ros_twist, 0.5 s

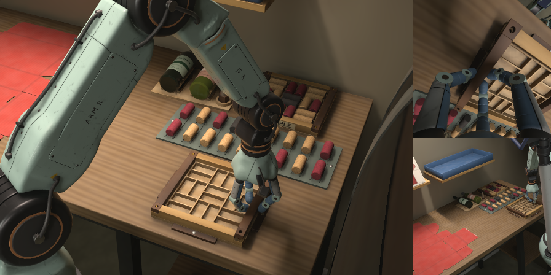R 335 -306 36, -2 -4 -100, 16 99 -4, 19, tips 0 -20 146, 13 10 144, -12 10 144. Base. Camera -543 -395 915, 76 17 -62, 24 -97 3

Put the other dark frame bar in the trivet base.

twist: {linear: {x: 0.001, y: 0.001, z: -0.008}, angular: {x: -0.15, y: 0.02, z: 0.00}}
gripper: {position: 0.003}
thumb: {thumb_x: 0.000, thumb_y: 0.000, thumb_z: 0.000}
index: {index_x: 0.000, index_y: 0.000, index_z: 0.000}
middle: {middle_x: 0.000, middle_y: 0.000, middle_z: 0.000}
cmd_vel: {linear: {x: 0.000, y: 0.000}, angular: {z: 0.000}}
